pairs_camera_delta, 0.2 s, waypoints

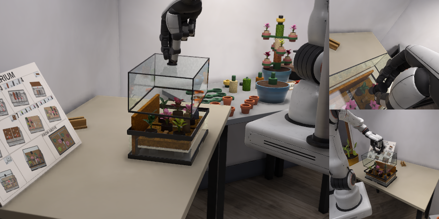R 23 -167 1296, -4 94 35, -25 -34 91, 20, tips 21 44 176, 34 84 178, 8 86 178, -14 61 79, -31 59 72. Base. Camera 526, 0 -95 -30

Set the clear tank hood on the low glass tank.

position x=-1 y=+1 z=+0 rotation rx=+0.5 ry=+0.1 rz=+0.5 grip=-15 thumb thumb_x=+2 thumb_y=+24 thumb_z=-8 index index_x=-2 index_y=-11 index_z=-4 middle middle_x=+0 middle_y=-12 middle_z=-5 ring ring_x=-1 ring_y=+0 ring_z=+0 little little_x=+1 little_y=+0 little_z=+0 | base forward=+0 left=+0 turn_left=+0.0
